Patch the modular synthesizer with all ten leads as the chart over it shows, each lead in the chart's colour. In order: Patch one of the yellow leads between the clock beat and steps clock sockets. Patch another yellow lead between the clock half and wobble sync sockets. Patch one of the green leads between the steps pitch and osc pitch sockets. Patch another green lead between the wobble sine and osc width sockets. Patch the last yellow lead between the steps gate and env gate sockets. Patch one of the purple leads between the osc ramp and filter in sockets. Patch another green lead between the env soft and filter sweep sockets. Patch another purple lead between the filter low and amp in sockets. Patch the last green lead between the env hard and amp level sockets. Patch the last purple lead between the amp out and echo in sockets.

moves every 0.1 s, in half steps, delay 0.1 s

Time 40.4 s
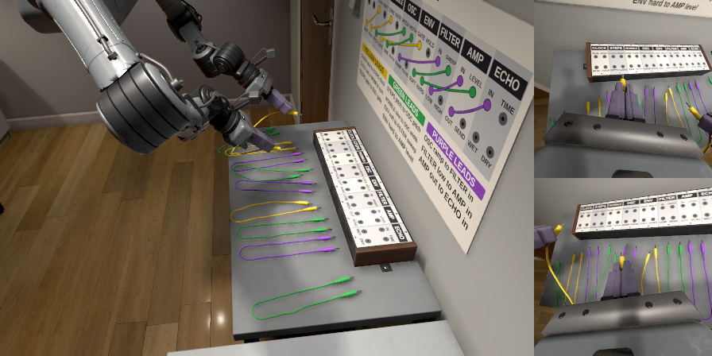C538 R497638457564572525525512404005e457558364 L510633500574565483484493402005e422596586

R534496505542546521500 L523476552452484502500
R543500504546552520500 L529488557447476510500
R550500504548556519500 L538496559443470515500
R554500506548556519500 L540500560441464519500
R555502508549558521500e509514513 L544500562441458523500
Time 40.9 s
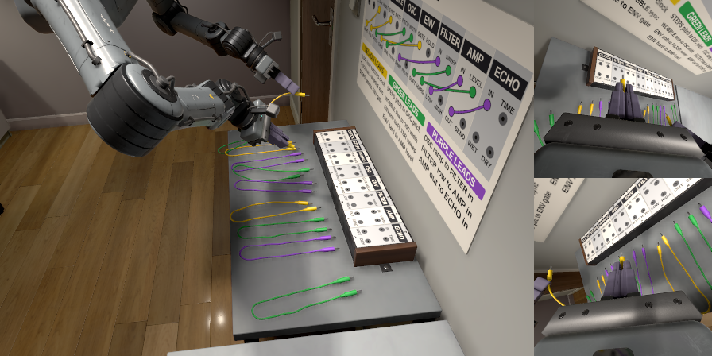C538 R507637458562573526481547414005e456559363 L517629513575558470503452412005e411594594

R555500512549558521500e512516519 L547500563444456524500
R556498521549558521500 L547500563444456524500
R554500532549558521500 L545500564444456524500
R553500542548558519500 L547500563442456525500
R552500552548558519500 L547500563441456523500
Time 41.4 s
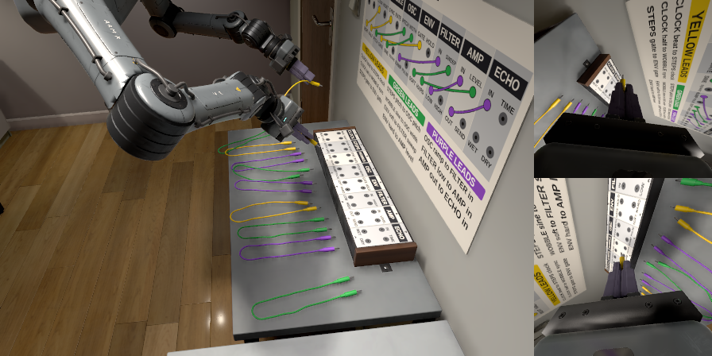C538 R522638464562574527434568467005e459565370 L530629531575558469545420459005e409596591

R552500559548560519500 L548498560444454524500
R551500562550566518500 L549498554444452524500e525516458
R551500562550574518500 L549500547445448525500e529518448
R549500559550582515500 L545504538447440529500
R549498559551588513500 L545502533448432531500
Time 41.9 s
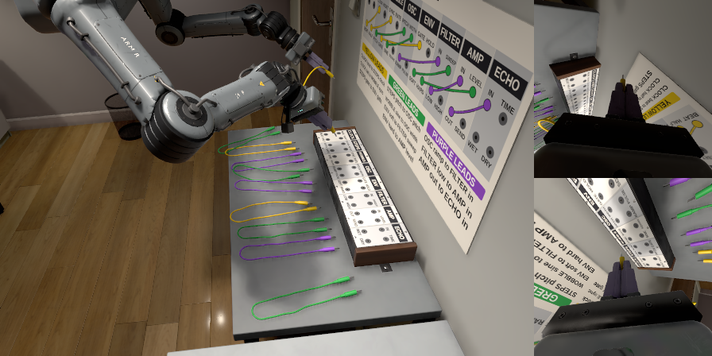C538 R538638481564574520429548551005e461585395 L544629548575560473566434537005e418601577

R544498555550594511500 L541502524450424534500
R539500554547596510500 L535504518454420536500
R529502550542594511500 L525506513462424536500
R521506544538588511500 L515506509470430535500
R510516534527572513500 L506502506481444529500
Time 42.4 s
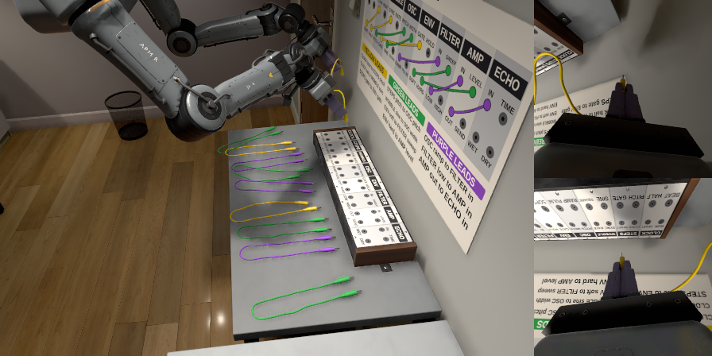C538 R549639496562578496499506600005e462591428 L554630553564576495530481593005e431601559

R506526525520556516500 L501502502491460523500
R501538513514538515500 L499502503496476517500
R499546506508522512500 L499500503498486511500
R497550499503510508500
R497546499502504503500
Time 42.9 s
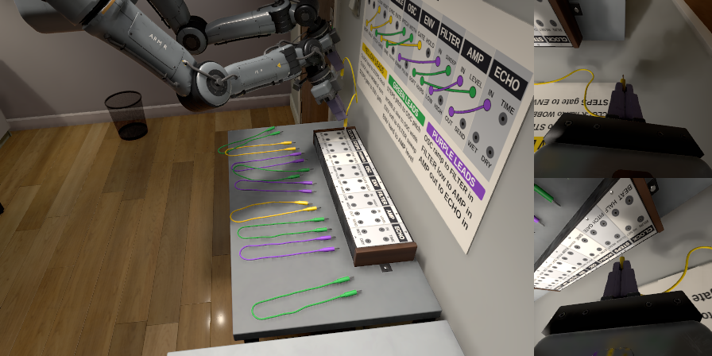C538 R550649501547587485539495592005e462589445 L554631554550586505504491600005e437599558

R498538501
R500528500
R500514500
R500504500
R500502500
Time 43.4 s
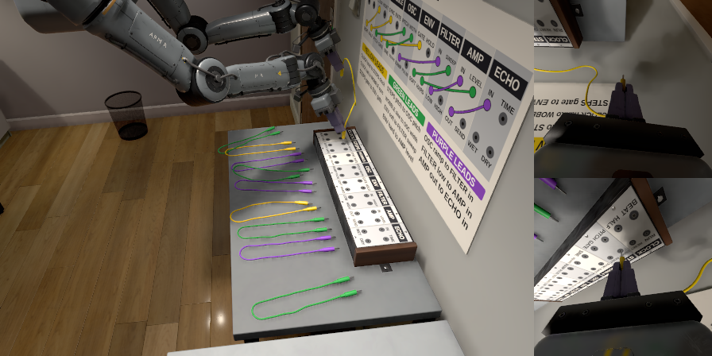C538 R549657501546587485540495592005e461588448 L554631554550586505504491600005e437599558

hold
hold
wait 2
R502500499498498501500
R502502499497496502500
R502504499497496502500
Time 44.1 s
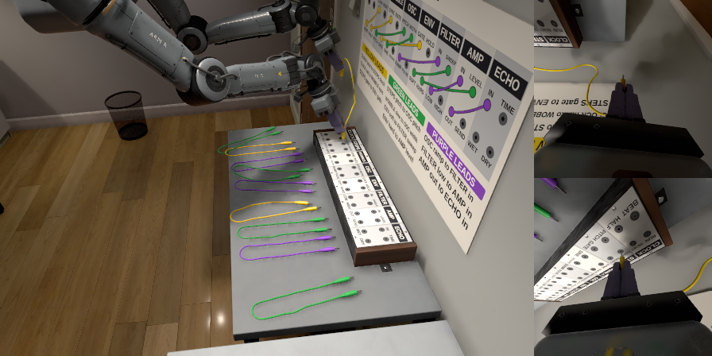C538 R549657500546587484539496592005e461588448 L554631554550586505504491600005e437599558

R500506500498496501500
R500508500500496500500
R502510499
R502508499
R500504500e505498497
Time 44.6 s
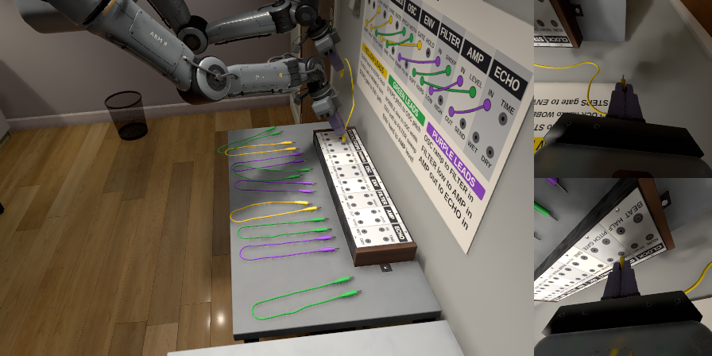C538 R550659500546588485536497593005e462588449 L554631554550586505504491600005e437599558

Re504498495
hold
hold
R498508501
R498512501
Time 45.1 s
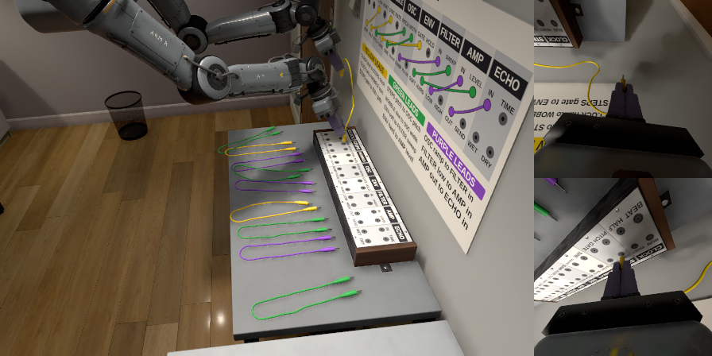C538 R550659500546588485536497593005e462588448 L554631554550586505504491600005e437599558

R496518498
R492522495
R489528490
R487534487
R486534485
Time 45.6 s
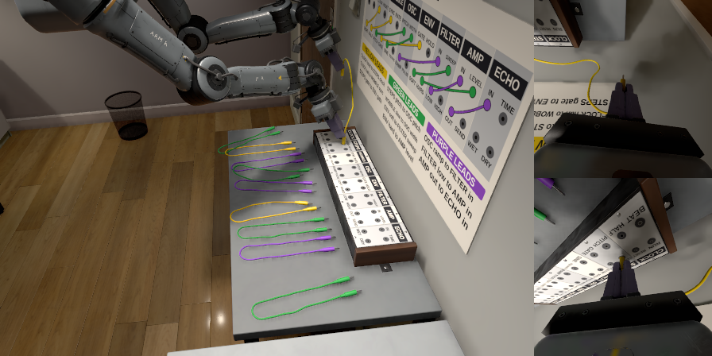C538 R550662500548587485536496593005e461588448 L554630554551586505504491600005e437599558

R483536485
hold
hold
R488526489
R491516494
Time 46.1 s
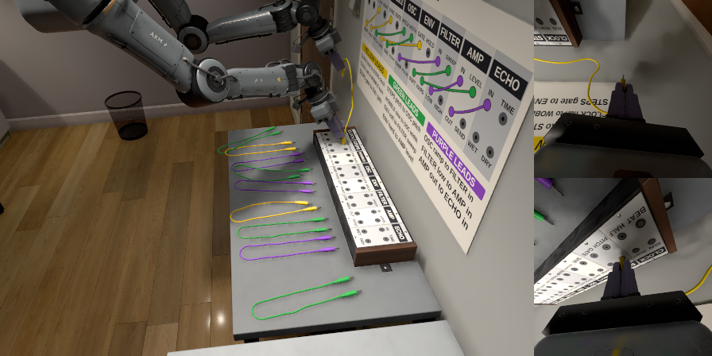C538 R549662500549586486536495593005e461589447 L555630554551586505504491600005e437599558

R496506498
R500498500
R501496502
hold
hold
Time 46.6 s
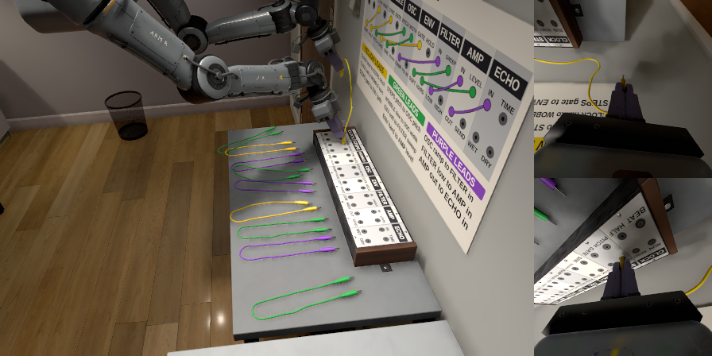C538 R549662500546588485536497593005e462588449 L554631554550586505504491600005e437599558

R501500502500500500511
R501502502
hold
hold
hold
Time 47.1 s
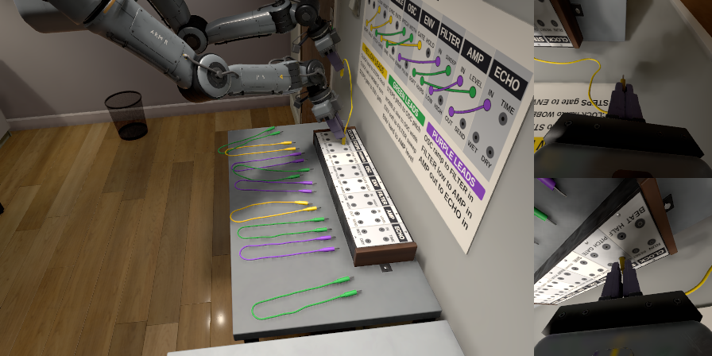C538 R550662500545588485536497593015e462587449 L554631554550586505504491600005e437599558

R497498499
R492488503
R486476504
R483466506
R478460507
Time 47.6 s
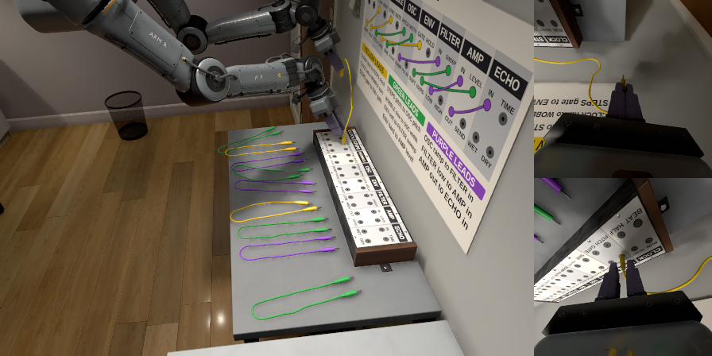C538 R547657501546588485536497593016e461589446 L554631554550586505505491600005e437599558

R477454505
R481454503497496499500 L500500496500498500500
R486462497493486500500 L502500485500494500500
R492470488489474502500 L503500472500488500500
R496480474485454502500 L505500452500480500500
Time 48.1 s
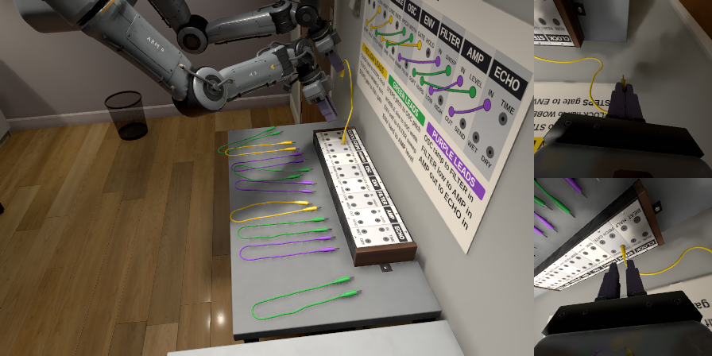C538 R542646502547587486529500596016e460591441 L554631552550586507501491600005e438598558

R492488462477434501500 L506502435498474501500
R488494451468416499500 L507502422498470501500
R486498448463402498500 L508500416500468500500
R482498442461398494500e484502396 L506500413500466500500
R477498441460400490500e492486391 L501500416498468501500
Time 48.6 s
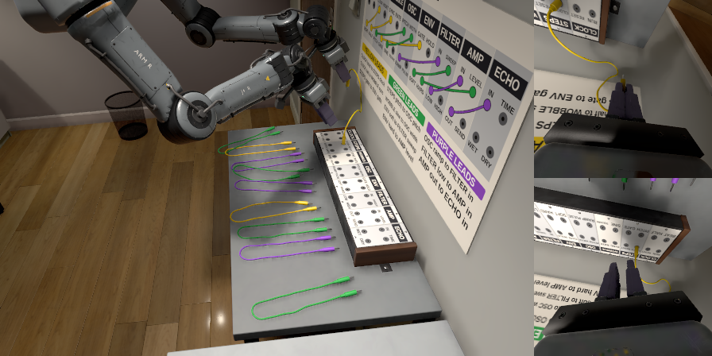C538 R539643490554584500457528586016e456595420 L556631532546586520474492596005e447593558

R476498440458406486500e500470388 L489500424497472499500
R474500441459414484500 L474500436500478500500
R473500439458424482500 L456504457500484500500
R473500439457430480500 L446504471500490500500
R472500442457436480500 L443516484
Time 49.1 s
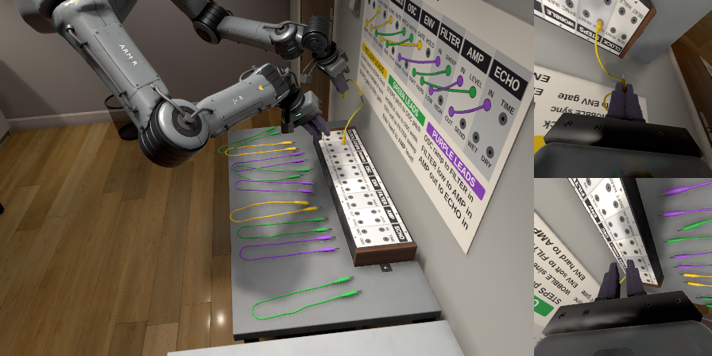C538 R532643473560579514420559510016e457585390 L549631515541586529453493588005e454588551

R472500442456440479500 L448528493
R473498451454444477500 L462544496
R471498459453444478500 L476556499
R472498471452444476500 L488562500
R471498481452446476500 L497564499
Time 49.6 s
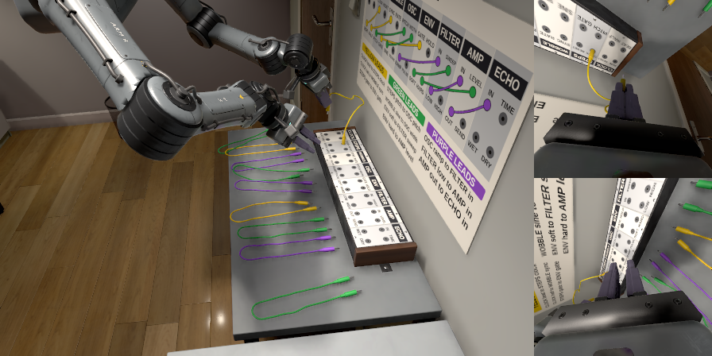C538 R523642458568571517453561437016e460565371 L538644513541586530453492588005e448593553

R470500490449448476500 L500560500
R472504497447448477500 L500550500
R473512498447450477500 L500536500
R476522499448454478500 L500524500
R482530497453460482500 L500512500
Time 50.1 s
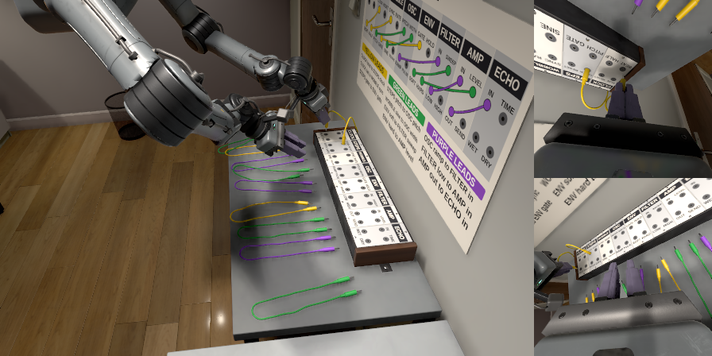C538 R515645457574564519503525403016e466561373 L538656513541586530453492588005e445595549

R487534499463468486500
R491532501472480489500e505524523
R496528500481490493500e497526518 L500500500
R496518498491498496500
R499508498497502499500
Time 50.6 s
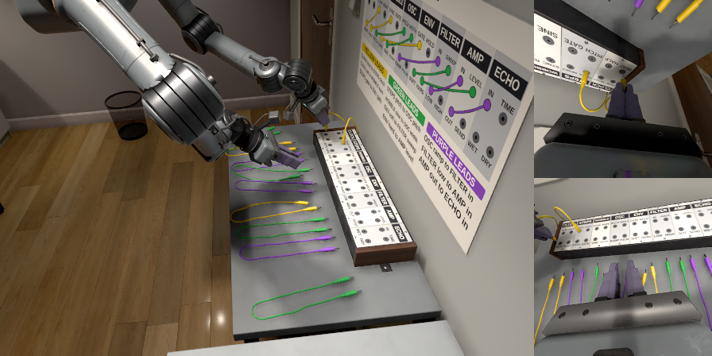C538 R513652456577562516521500402016e468566379 L538657513541586530453492588005e445595549

hold
hold
hold
L500500500500498500500
L500500500497498499500
L500500500496496498500
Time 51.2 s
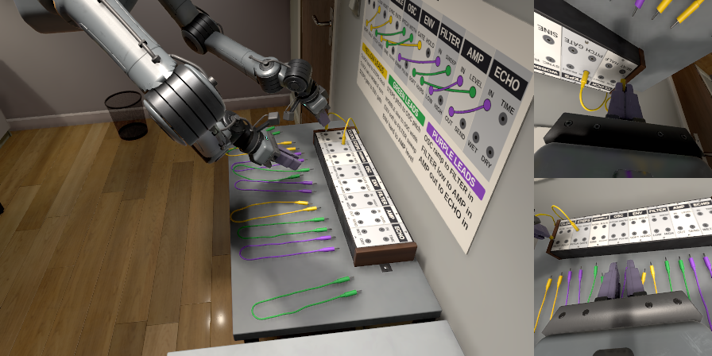C538 R513653456577562516520500402016e468566379 L538657513541587529452493587005e445595549

L500500500498494497500
L499500498497494499500
L499500498497494499500
L500500500499494498500
L500500500499496498500
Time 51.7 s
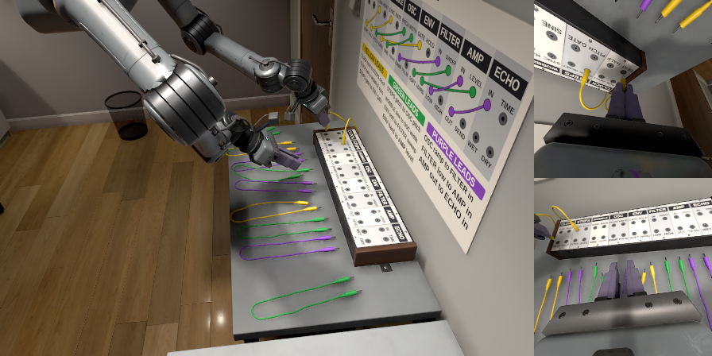C538 R513653456577562516520500402016e468566379 L538657513540587529447496585005e445595548

hold
hold
hold
L500502500500498500500
L500506500497498499500
L499508498
